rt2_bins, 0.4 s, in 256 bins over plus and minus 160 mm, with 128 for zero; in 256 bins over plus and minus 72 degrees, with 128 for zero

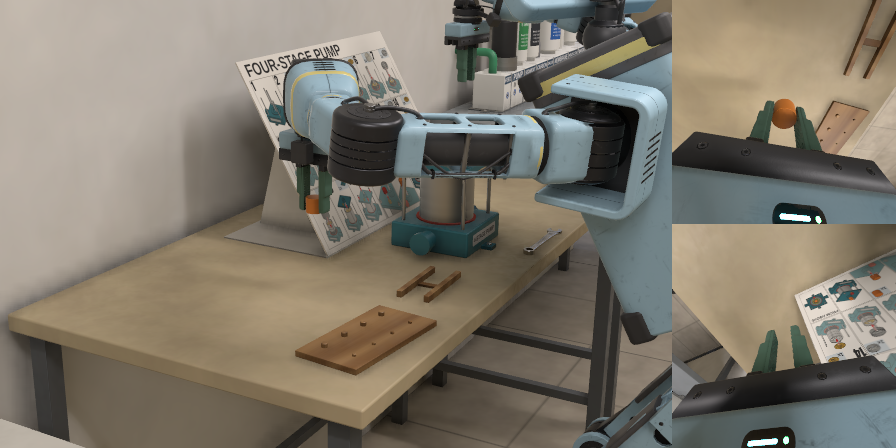R 559 -468 260, -1 0 -100, 20 98 0, 20. L 511 276 155, 0 0 -100, -100 6 0, 28. Base. Camera -347 1681 638, 48 -82 -30, -86 -50 0

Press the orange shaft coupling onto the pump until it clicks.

0 128 128 128 128 128 128 209 109 44 160 128 127 130 255 128 128 128
